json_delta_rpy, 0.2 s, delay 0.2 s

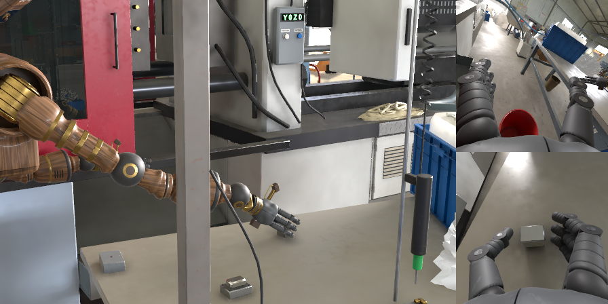R 849 -410 839, 82 7 -57, 8 -100 0, 65, tips 0 -42 145, 23 41 146, 0 41 146, -23 41 146. L 663 253 912, 92 -40 -7, -34 -85 41, 126, tips 0 76 145, 23 -74 147, 0 -74 147, -23 -74 147. Camera -304 -1948 1566, 50 83 -25, 85 -52 0

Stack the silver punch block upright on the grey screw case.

{"right": {"grip": 0.51, "thumb": {"thumb_x": 0.0, "thumb_y": 3.7, "thumb_z": 0.0}, "index": {"index_x": 0.0, "index_y": -2.6, "index_z": 0.0}, "middle": {"middle_x": 0.0, "middle_y": -2.8, "middle_z": 0.0}, "ring": {"ring_x": 0.0, "ring_y": -2.8, "ring_z": 0.0}}}
